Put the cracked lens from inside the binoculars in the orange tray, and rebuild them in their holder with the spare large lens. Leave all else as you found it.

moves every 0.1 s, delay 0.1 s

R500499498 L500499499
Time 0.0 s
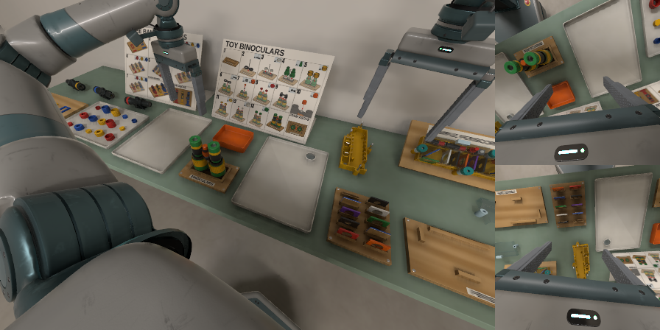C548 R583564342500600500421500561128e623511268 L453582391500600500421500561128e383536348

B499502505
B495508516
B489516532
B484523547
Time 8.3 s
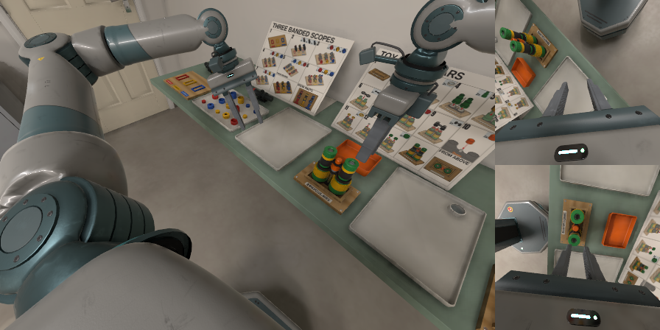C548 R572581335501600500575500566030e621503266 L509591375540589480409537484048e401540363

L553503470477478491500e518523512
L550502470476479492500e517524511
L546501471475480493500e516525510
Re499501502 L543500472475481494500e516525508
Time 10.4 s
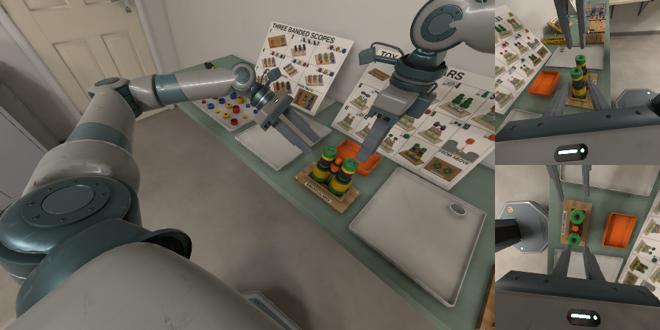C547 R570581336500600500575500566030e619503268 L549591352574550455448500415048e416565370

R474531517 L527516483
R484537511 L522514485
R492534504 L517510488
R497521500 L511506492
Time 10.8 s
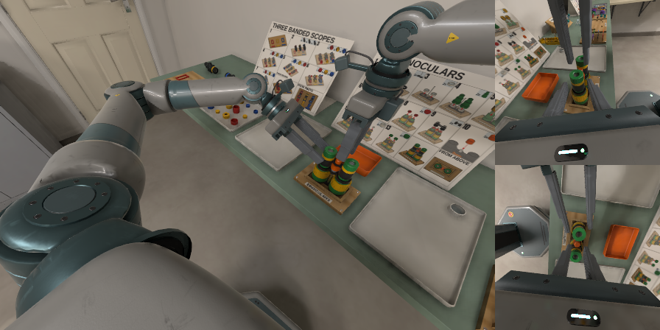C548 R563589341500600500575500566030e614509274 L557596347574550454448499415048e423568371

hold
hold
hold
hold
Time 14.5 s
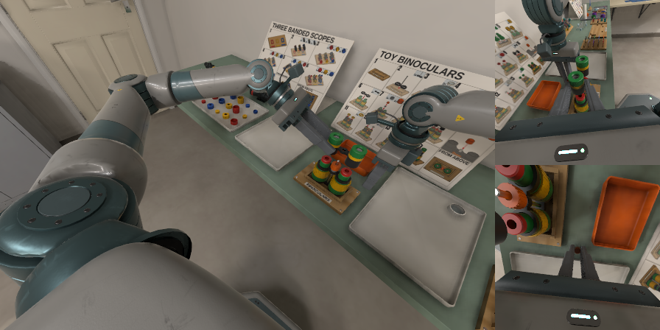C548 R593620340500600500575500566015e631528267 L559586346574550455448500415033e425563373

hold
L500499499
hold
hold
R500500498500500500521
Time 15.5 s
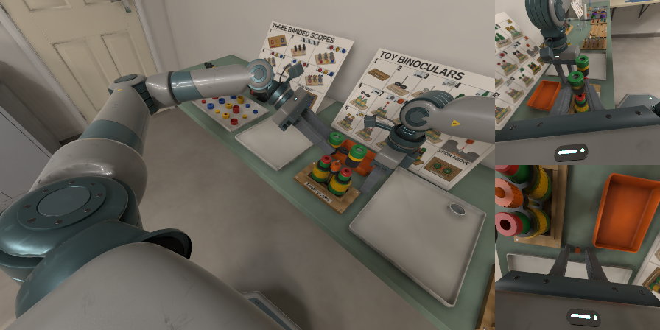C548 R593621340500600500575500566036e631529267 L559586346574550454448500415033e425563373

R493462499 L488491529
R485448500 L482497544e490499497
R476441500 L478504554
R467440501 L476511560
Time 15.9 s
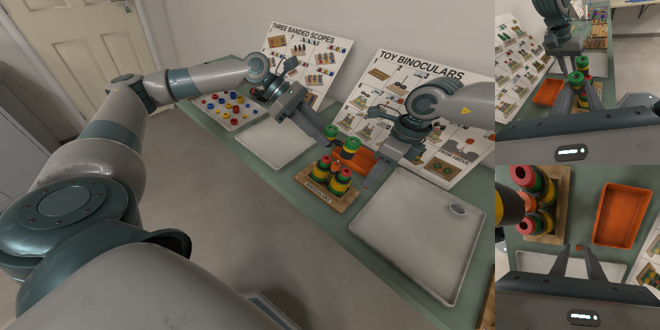C548 R592612340500600500575500566036e630524266 L556584354574550454448500415033e422563372

R461442501e476464509 L475515562
R455446501e473466511 L475518562501499500500
R450456501 L476522560
R445472501 L477526558
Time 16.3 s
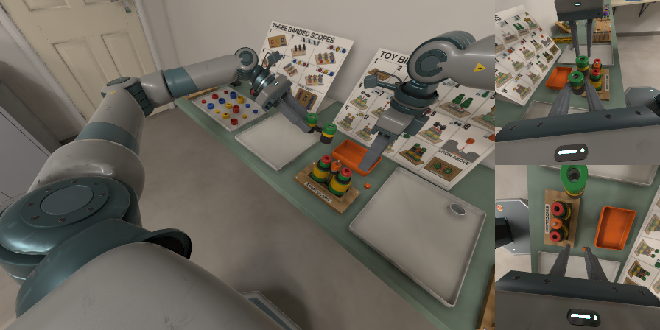C548 R581593341500600500575500566036e624512268 L548588373574549454447500415033e420565371

R450495500 L479533554
R463521500 L481541549
R478535499 L485548537
R490536498 L491553523e512518500
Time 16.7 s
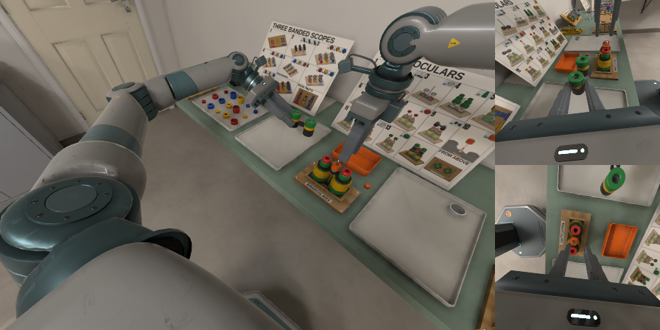C548 R564591341500600500575500566036e615510275 L541599393574549455448500415033e424570371

R496526499 L495550511e510518499
L499539503
L499525500
L500513499
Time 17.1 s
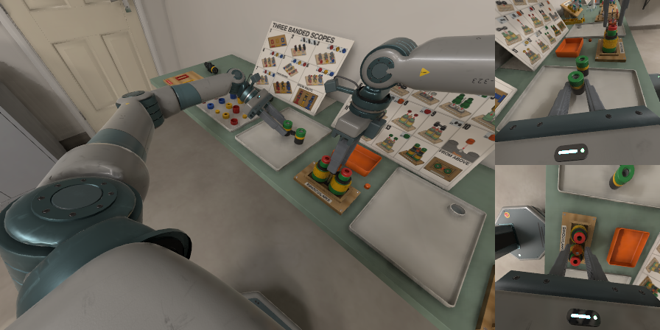C548 R562599341500600500575500566036e615513276 L539615397574550455448500415033e425575370

L500505499
hold
hold
R501499498500500500464 L500500498501500501531
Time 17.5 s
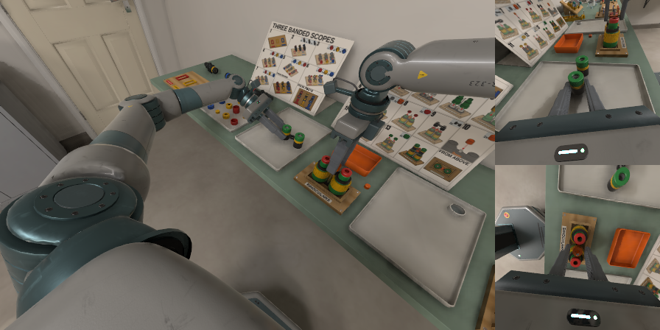C548 R562599341500600500575500566036e615513276 L539617397574550455448500414033e426576370

hold
hold
R500499499
R500493499
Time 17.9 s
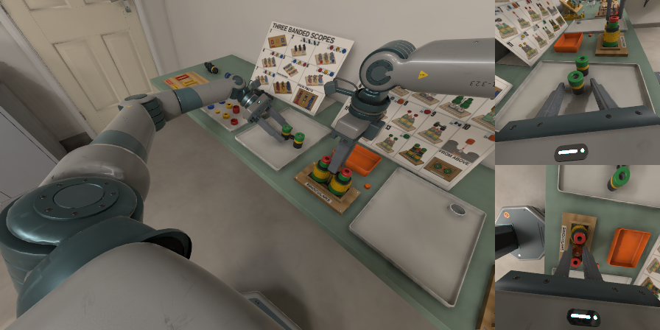C548 R562599341500600500575500566024e615513276 L539617397574550455448500415064e426576370

R500483499
R500471499 L500492499
R500460499 L500479499
R501459504 L501462495
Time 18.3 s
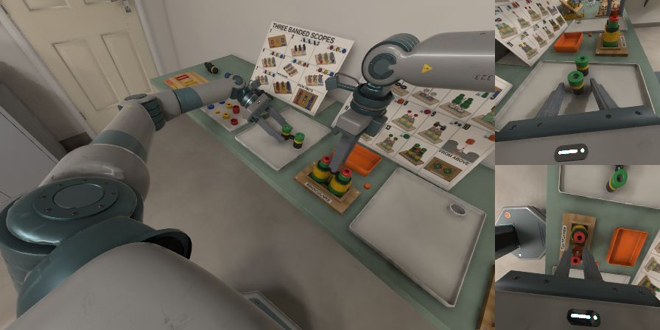C548 R562594341500600500575500566024e615510275 L539616397574550455448500415064e425575370

R501464515 L502446489
R502481530 L505443475
R503503545 L508451458
R504523556e467529536 L511468442
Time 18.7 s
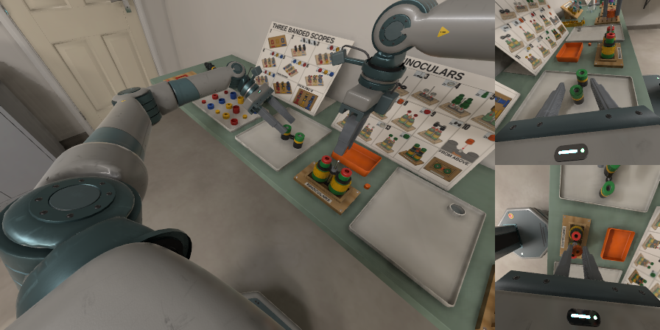C548 R563584347499600500575501566024e610509278 L540601393574551456448501414064e422569371

R504536560 L512487432499501499500
R504545557 L513503426e484499494
R504553550 L513513424
R503560537 L513517429
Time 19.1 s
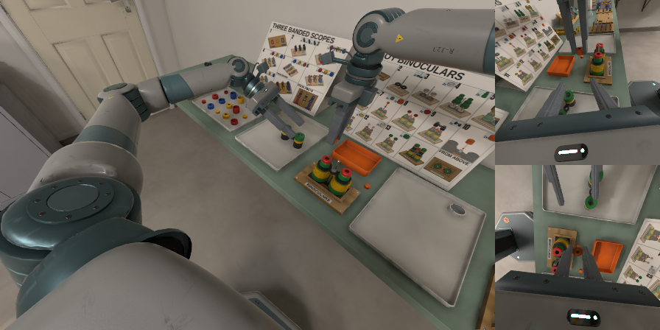C548 R564593363499600498575502566024e601518287 L543597376574551455448500415064e417568369

R502565522 L511518438
R501560509 L508516454500501500500
R501548502
R500531500 L502504487
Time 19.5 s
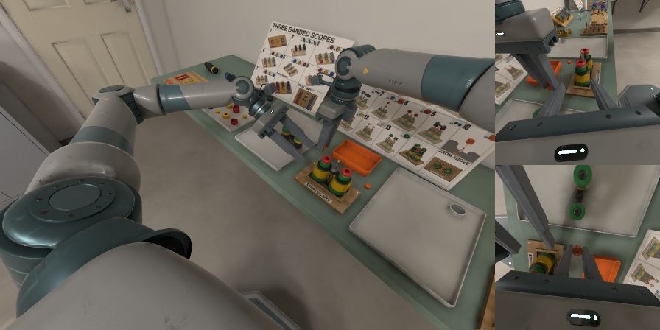C548 R565614373500600499575501566024e595534294 L547603355574550455448500415064e414569367

R500516499
hold
hold
hold
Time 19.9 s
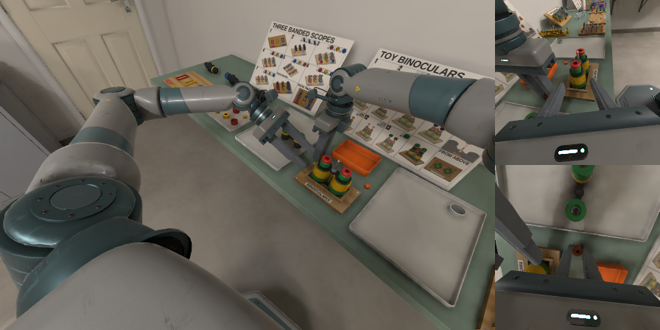C548 R564620373500600500575500566024e595536295 L547604353574550455447500415064e414569367

R500500498500500500512
hold
hold
hold
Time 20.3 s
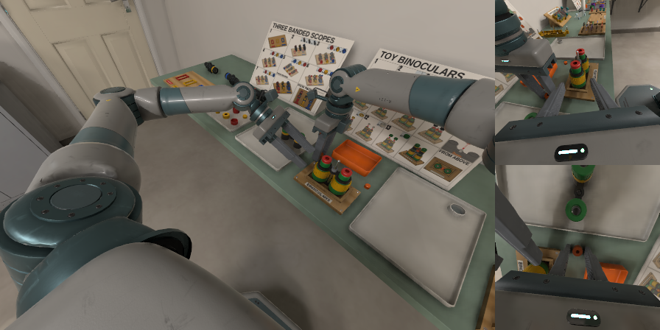C548 R564621373500600500575500566036e595536295 L547604353574550454447500415064e414569367

R500496498
R500483498
R500468496
R500450491
R499440483
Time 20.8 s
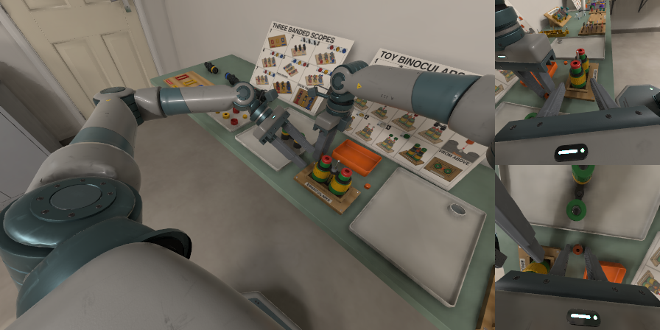C548 R564617373500600500575500566036e596534294 L547604353574550454447500415064e414569367

R499436472e515455481
R498438462
R497445451
R496454443
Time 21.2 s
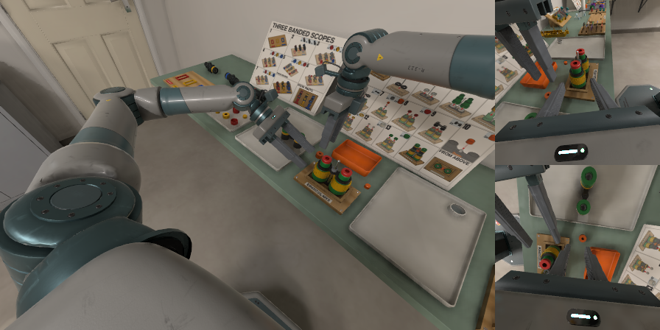C548 R564598366500600501575499566036e600521289 L547604353574550454447500415064e414569367

R497472437
R497492437
R497518452
R498538470
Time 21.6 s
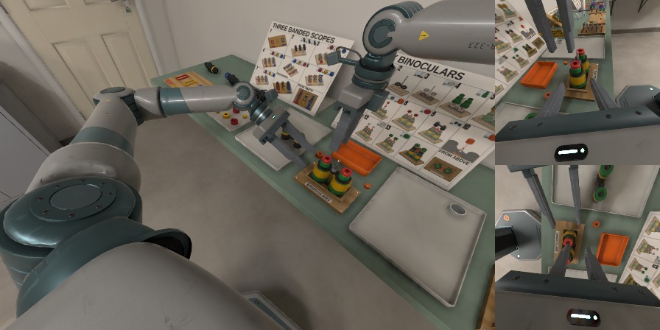C548 R563588349500600501575499566036e611509278 L547604354574550454447500415064e414569368

R499543485
R499536494
R500522496
hold
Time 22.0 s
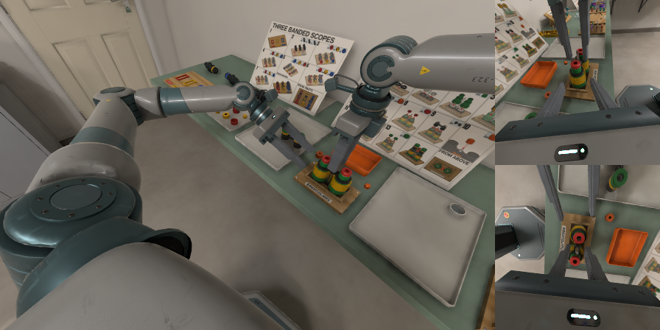C548 R563599341500600500575500566036e615513276 L547604354574550454447500415064e414569367

hold
hold
hold
hold
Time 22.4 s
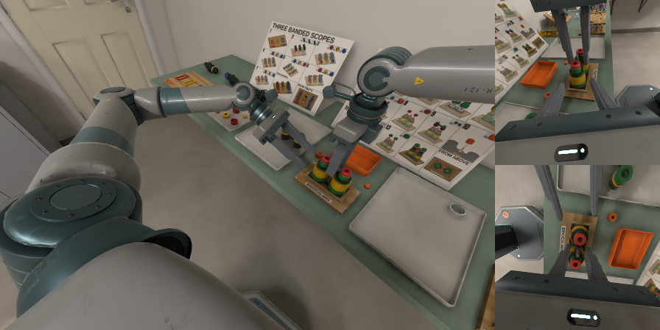C548 R563602341500600500575500566036e615515277 L547604354574550455447500415064e414569368

R500499499500500500464
hold
hold
hold
R500497499
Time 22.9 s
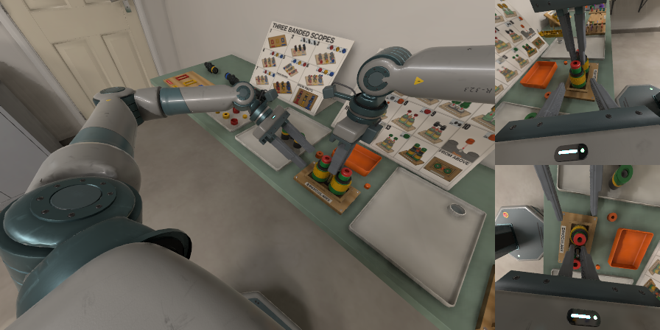C548 R563602341500600500575500566015e615515277 L547604354574550455447500415064e414569368

R500489499
R500478499e497488497
R500469499e496483495
R500463498
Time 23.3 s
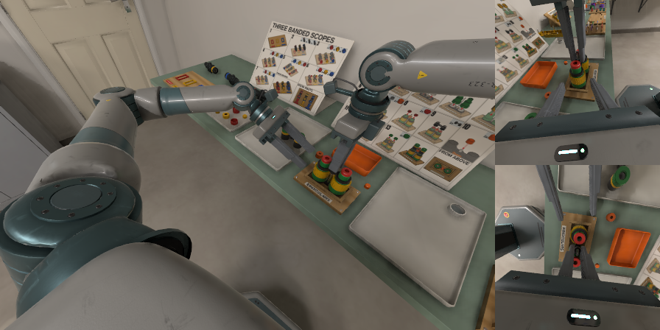C548 R562597341500600500575500566015e615512276 L547604354574550454447500415064e414569368

R500454498
R503450495
R515466482
R528490467
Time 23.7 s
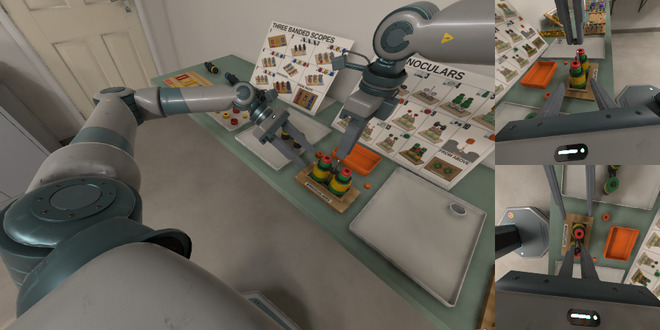C548 R564583340500600500575500566015e615505272 L547604354574550454447500415064e414569368

R539512455
R543524450e544509459
R542533450e542514460
R538540453e538517463
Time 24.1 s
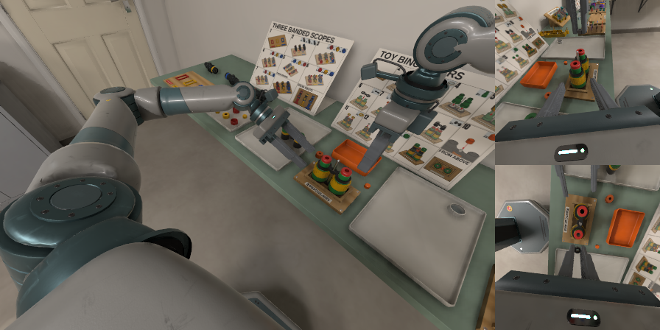C548 R574587328500600501575500566015e624506263 L547604354574550454447500415064e414569368

R533548459
R528555466
R520560475
R513560483
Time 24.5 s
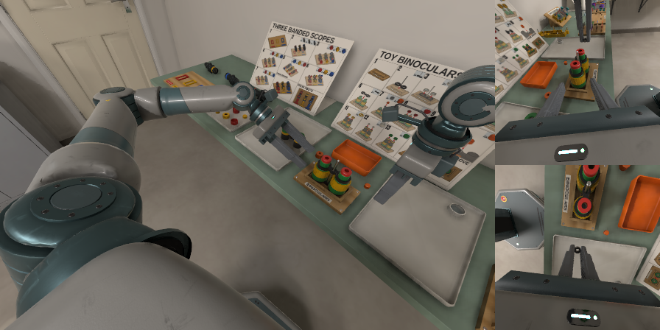C547 R585605315500600500575500566015e637515252 L547604354574550455447500415064e414569368

R507549490
R503536495
R501520497
R500510498
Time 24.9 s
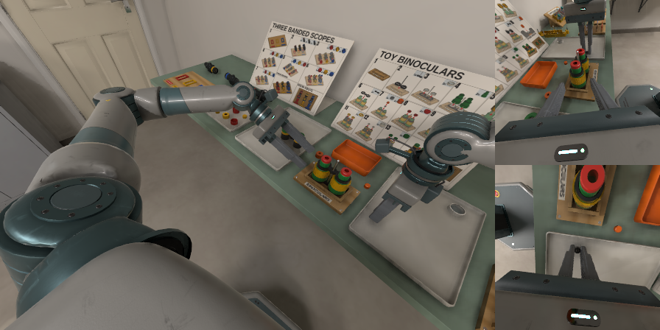C548 R587619313500600500575500566015e640523252 L547604354574550455447500415064e414569368

hold
hold
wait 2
R500500499500500500519
hold
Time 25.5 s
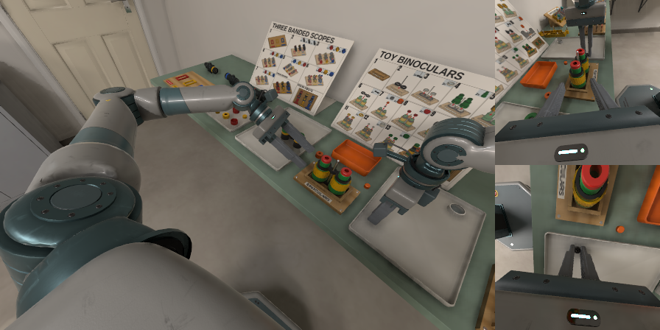C548 R587620313500600500575500566015e640524253 L547604354574550455447500415064e414569368

hold
hold
R500496499
R499485500e499491498
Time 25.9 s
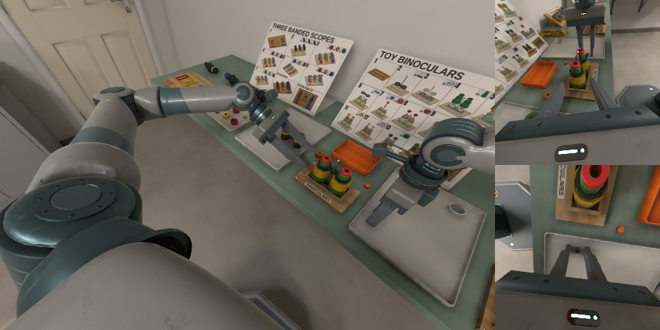C548 R587620313500600500575500566034e640524253 L547604354574550455447500415064e414569368

R497470502e496482498
R490456510e489474504
R482448519e482471512
R474447529e474472522
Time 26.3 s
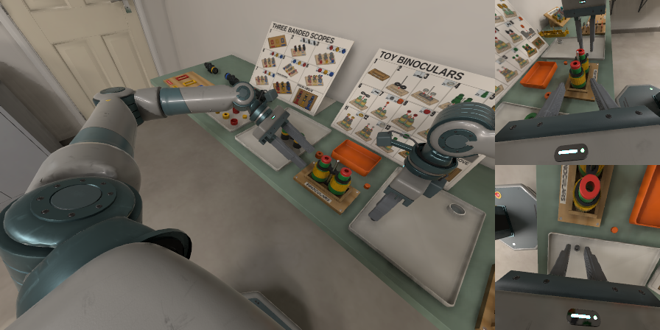C547 R585609316500600500575500566034e637517253 L547604354574550455447500415064e414569368

R468449535
R464453540
R461459542
R460473544501501500500
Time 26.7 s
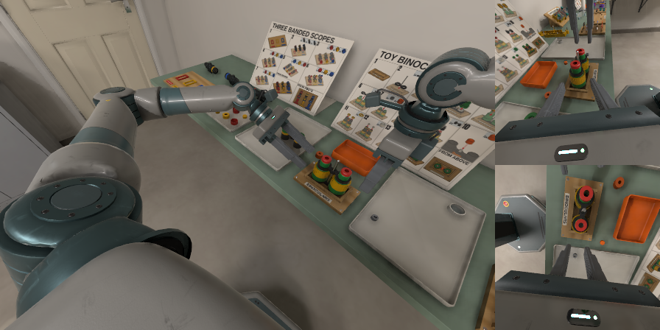C548 R574594328500600500575500566034e627509263 L547604354574550455447500415064e414569368

R460491544
R468516535
R478535523e479522530
R489539511e490522519
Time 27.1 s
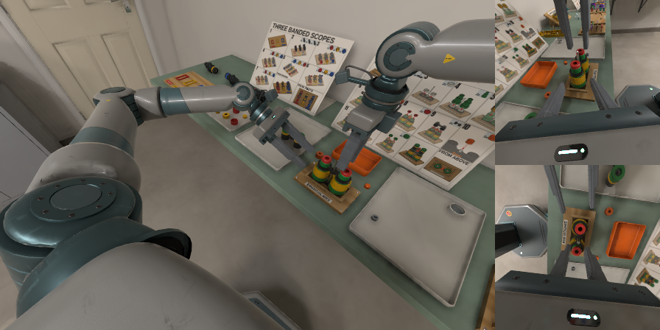C548 R564595340500600500576500565034e616511274 L547604354574550455447500415064e414569368

R496533504
R499520501
hold
hold
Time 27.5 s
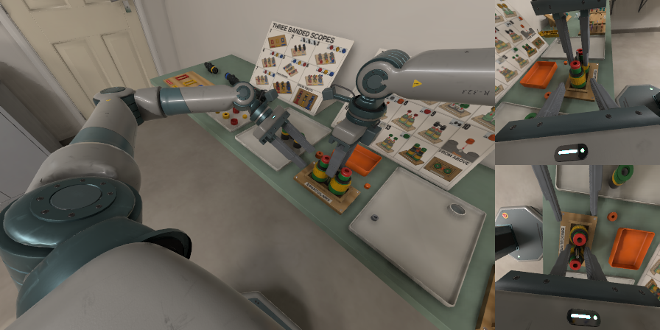C548 R563603341500600500576500565034e615515277 L547604354573550455447500415064e414569368

hold
hold
hold
R500499498500500500466
hold
